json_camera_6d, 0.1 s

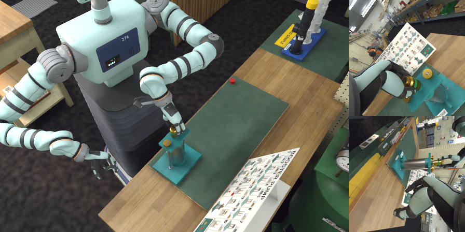R -241 209 1081, 29 90 34, 91 -37 20, 32, tips 13 8 105, 13 70 106, 5 37 62. L -1 48 1056, 5 58 81, -73 -53 43, 22, tips 12 -22 104, 18 -58 106, 3 -55 105. Base. Camera 1144, -5 -59 -80
{"right": {"position": [-0.241, 0.209, 1.081], "rotation": [-0.306, -0.251, 0.919, 0.908, -0.368, 0.202], "gripper": 0.032, "thumb": [0.013, 0.008, 0.105], "index": [0.013, 0.070, 0.106], "middle": [0.005, 0.037, 0.062]}, "left": {"position": [-0.001, 0.048, 1.056], "rotation": [-0.680, 0.616, -0.399, -0.732, -0.532, 0.426], "gripper": 0.022, "thumb": [0.012, -0.022, 0.104], "index": [0.018, -0.058, 0.106], "middle": [0.003, -0.055, 0.105]}, "base": [0.000, 0.000, 0.000]}

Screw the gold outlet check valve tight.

{"right": {"position": [-0.241, 0.209, 1.081], "rotation": [-0.305, -0.251, 0.919, 0.908, -0.368, 0.201], "gripper": 0.032, "thumb": [0.013, 0.009, 0.105], "index": [0.013, 0.070, 0.106], "middle": [0.005, 0.037, 0.062]}, "left": {"position": [-0.001, 0.048, 1.057], "rotation": [-0.925, 0.331, -0.184, -0.376, -0.737, 0.561], "gripper": 0.007, "thumb": [0.015, -0.041, 0.098], "index": [0.017, -0.041, 0.101], "middle": [0.004, -0.048, 0.103]}, "base": [0.000, 0.000, 0.000]}
